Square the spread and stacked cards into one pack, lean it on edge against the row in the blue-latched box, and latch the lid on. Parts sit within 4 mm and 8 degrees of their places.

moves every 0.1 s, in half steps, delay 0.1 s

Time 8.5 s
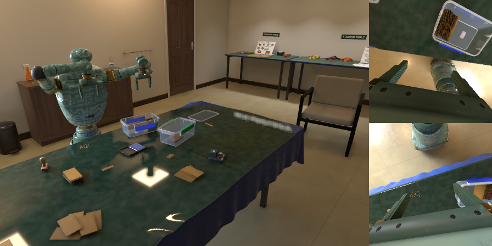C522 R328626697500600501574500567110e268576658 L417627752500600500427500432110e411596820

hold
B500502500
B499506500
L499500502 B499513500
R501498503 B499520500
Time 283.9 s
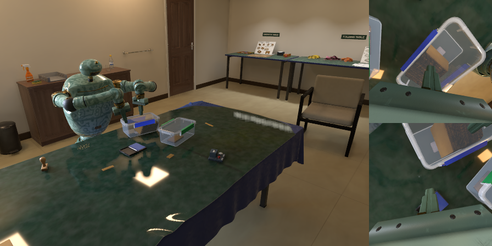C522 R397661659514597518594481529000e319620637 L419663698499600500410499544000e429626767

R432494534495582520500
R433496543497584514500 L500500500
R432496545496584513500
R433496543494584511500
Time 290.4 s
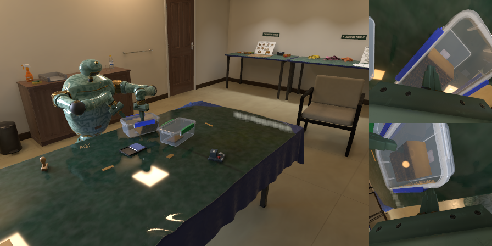C522 R383676715555583510429553453000e326629642 L420675698501600499410501544000e430635767

hold
R490496509 L499500502
R478488520 L499486502
R466466518 L499464502
R461450508e492458497 L497448501
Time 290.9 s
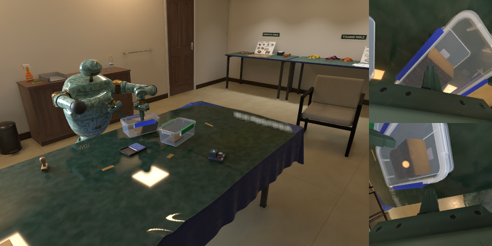C522 R380675717555583510429553453000e327628643 L420673698500600500410500544000e430634767

R472464501 L498464499
hold
R498500499 L502500501
hold
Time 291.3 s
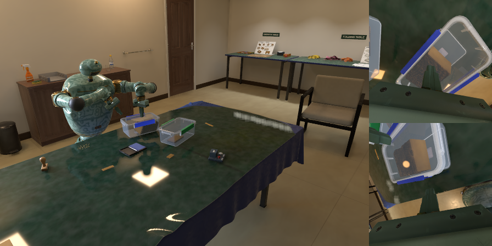C522 R376669718555583510429553453000e326623643 L420667698500600500410500544000e430629767

R498494499499500502540 L498492506500500500540
R492480493497500516540 L494462530500500500540
R483464488494500532540 L490428554500500500540
R477452486493500538540 L488408568501500498529
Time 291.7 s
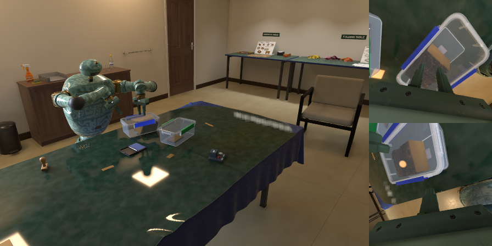C522 R375666716549587508426547452000e326621643 L419662701500600500410500544040e430627769

R474450485493500540540 L488412566
R474450483492502542540 L492444542
R476450483492500542526
R476450483492500542500
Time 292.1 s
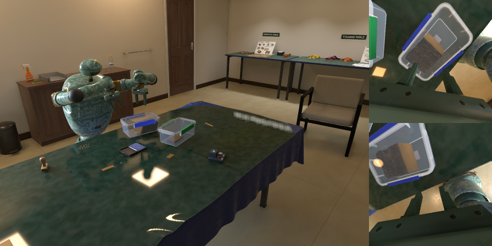C522 R369655713522598503415521451057e326610646 L417647712501600499410501544060e430614779

R475452485493500538500
R484468492496500524500
hold
hold
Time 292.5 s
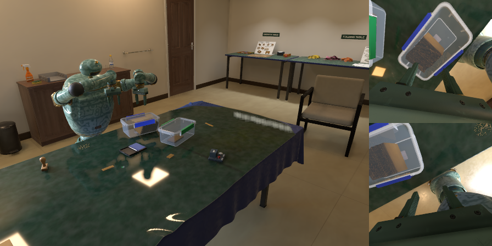C522 R366647711500600500413500450060e326601651 L417647712501600500410501544060e430614779

R500500500
hold
hold
hold
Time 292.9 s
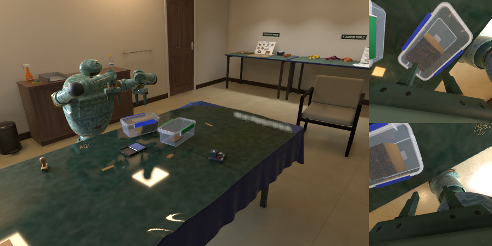C522 R366647711500600500413500450060e326601651 L417647712501600500410501544060e430614779

hold
hold
hold
hold
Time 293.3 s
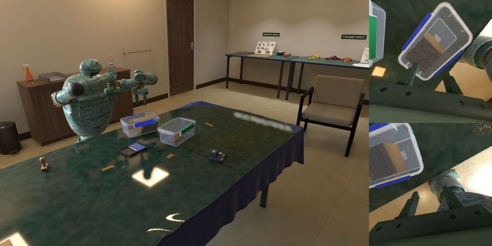C522 R366647711500600500413500450060e326601651 L417647712501600500410501544060e430614779

done
